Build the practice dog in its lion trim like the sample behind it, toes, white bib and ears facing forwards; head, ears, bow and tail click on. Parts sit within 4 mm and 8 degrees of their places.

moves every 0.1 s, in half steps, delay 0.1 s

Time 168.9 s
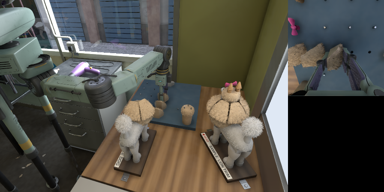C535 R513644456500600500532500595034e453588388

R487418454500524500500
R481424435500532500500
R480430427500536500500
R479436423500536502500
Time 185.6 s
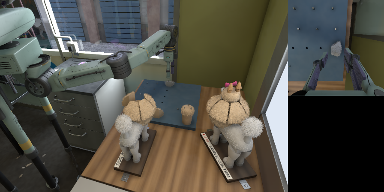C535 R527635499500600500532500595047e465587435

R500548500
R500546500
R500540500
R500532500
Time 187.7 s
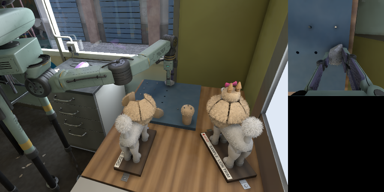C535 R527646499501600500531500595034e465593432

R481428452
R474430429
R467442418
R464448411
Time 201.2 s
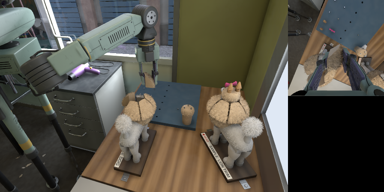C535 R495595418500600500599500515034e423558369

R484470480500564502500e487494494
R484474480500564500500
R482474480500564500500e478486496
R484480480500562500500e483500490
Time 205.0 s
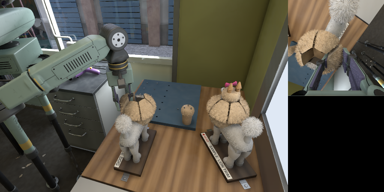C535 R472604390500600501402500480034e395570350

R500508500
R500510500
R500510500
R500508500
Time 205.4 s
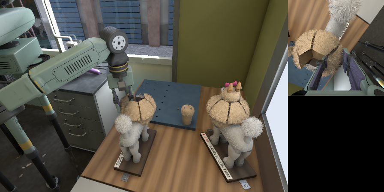C535 R472606390500600501402500480034e395571350

R500506500
hold
hold
R500500500
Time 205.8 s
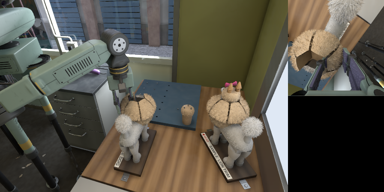C535 R472607390500600501402500480034e395571350

hold
R500500500500500500510
hold
hold
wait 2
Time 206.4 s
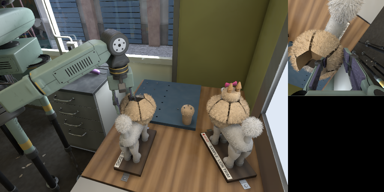C535 R472607390500600501402500480045e395571350

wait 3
R500480500
R500456500
R502428500500498500500
R504414502500494500529
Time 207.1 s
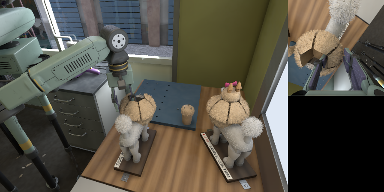C535 R472603390500600501402500480045e395569351

R515422506500480500500e530472522
R529444511500466500500e544488519
R545474515498450500500e554496520
R554498518498440500500e548488524
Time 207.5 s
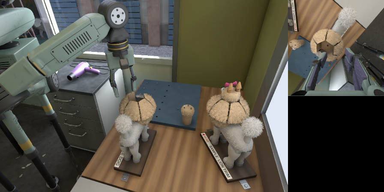C535 R475587391500600501406501467056e401563355

R556510521500436500500e548494524
R556510521500436498500
R558512521500434498500
R558512523498434498500
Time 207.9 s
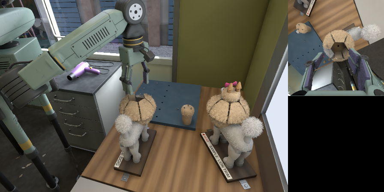C535 R487587395500600501431500428074e412563360

R556514523498436498500e543500527
R554518520500436500500e539496529
R556524521500434500500
R556534521500436498500
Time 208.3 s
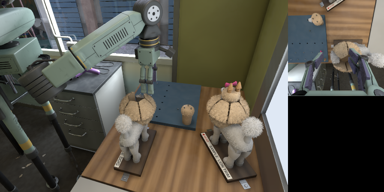C535 R499590400499600501473500404074e423564366

R558542521500436498500
R556544521498436498500
R556546521498434498500
R554546520500436498500e535510530
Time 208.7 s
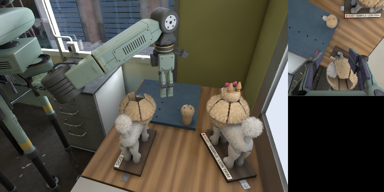C535 R512599404499600500521501402074e434569372

R556548521500436498500e536506534
R556544521500434498500
R556546521500434498500
R554546518498438498500
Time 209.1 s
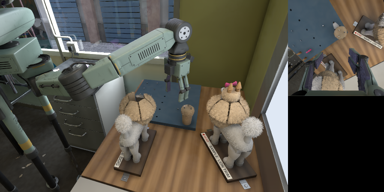C535 R524608409500600501565501424074e442573379

R554544520498440498500
R548542518500444500500
R533536512500462500500
R519532506500478498500
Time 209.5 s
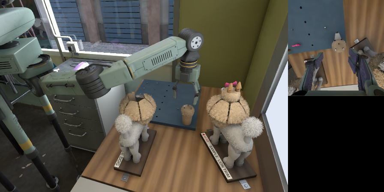C535 R535618413499600500591501459074e451578389

R508518503500490498500
R502506500
hold
hold
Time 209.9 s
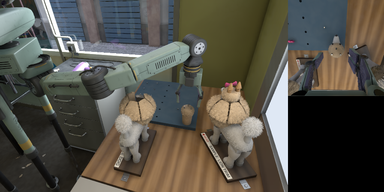C535 R538623413500600500595500469074e453581390

R500514500
R502530500
R502544500498502498500
R500548500
R498542500500500500500
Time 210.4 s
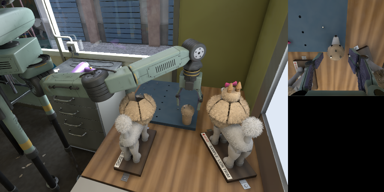C535 R538628414500600500595499469074e452583389

R500532500
R500518500
R500506500
hold
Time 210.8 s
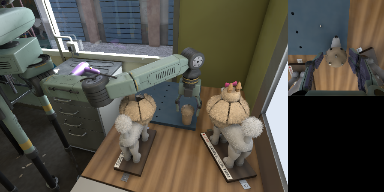C535 R538636414500600500595500469074e452587387

R500500500500500500476
hold
hold
hold
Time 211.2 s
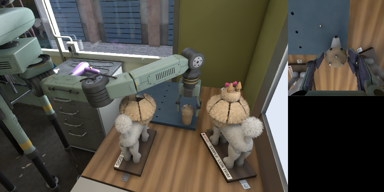C535 R538636414500600500595500469067e452587387

hold
hold
hold
hold
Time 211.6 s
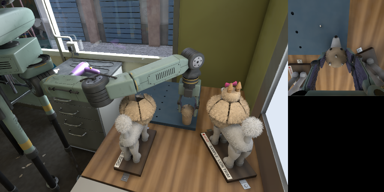C535 R538636414500600500595500469054e452587387

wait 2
R500480500
R496458498
R487432494
R475418491
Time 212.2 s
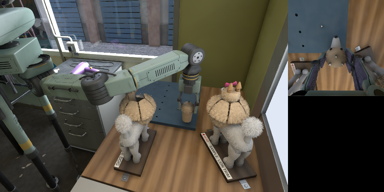C535 R537630413501600500595499469054e452585388

R459410485
R448414480
R442418475
R442420475
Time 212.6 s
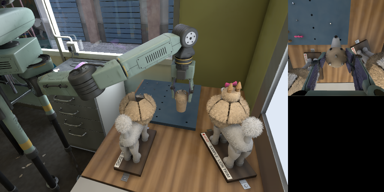C535 R528611410501600499595499469054e446575383

R440418477
R440418477
R440418475
R442418475
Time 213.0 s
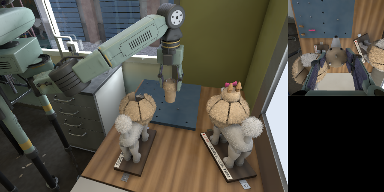C535 R515593404501600499595499469054e437567376

R442422477
R444430479e459458489
R454450483e461462491
R462468484502502502500e465472492
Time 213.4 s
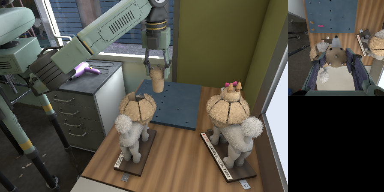C535 R503577400501600500595499469054e428558373

R460482483e464484484
R450486478e455488475
R437500473e442498461
R431520472
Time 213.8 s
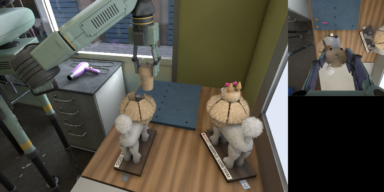C535 R493573396501600500595499468054e419553369

R450550480
R477570491
R494568497
R500548500
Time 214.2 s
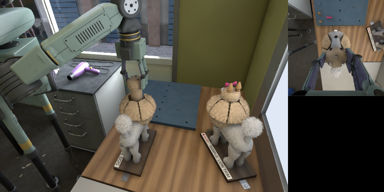C535 R484584392500600500595500468054e408558360

R500524500
R500508500
hold
hold
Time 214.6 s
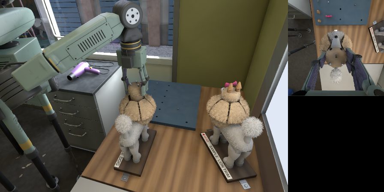C535 R484589392500600500595500468054e407562358

hold
R498502498
R498508498498500500500
R500510498
R500510500
R500508500
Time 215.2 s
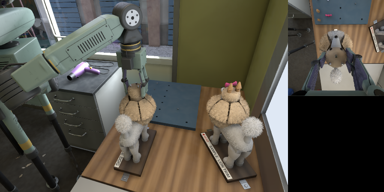C535 R484590392500600499595499468054e407562357

R500508500
R500506500
hold
R500500500
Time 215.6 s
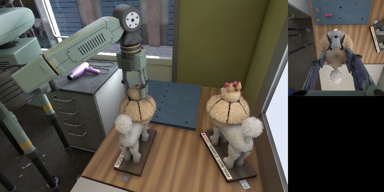C535 R484592392501600499595499468054e407563357

hold
hold
R500500500
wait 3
R500502500
R500504500
hold
hold
R502504500500500500490
hold
hold
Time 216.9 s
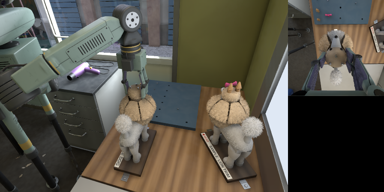C535 R484592392501600499595499468054e407563357

hold
R500508500
R500514500
R500522500
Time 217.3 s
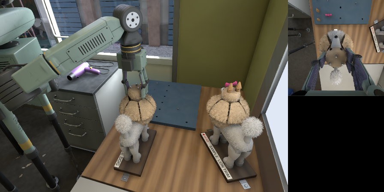C535 R484592392500600499595499468054e407563357

R502526498
R502528498
R502536498
R502538498
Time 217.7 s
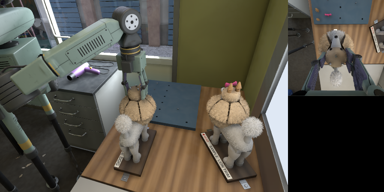C535 R483593392501600499595498468054e406564356

hold
hold
hold
R502524498
R502518498
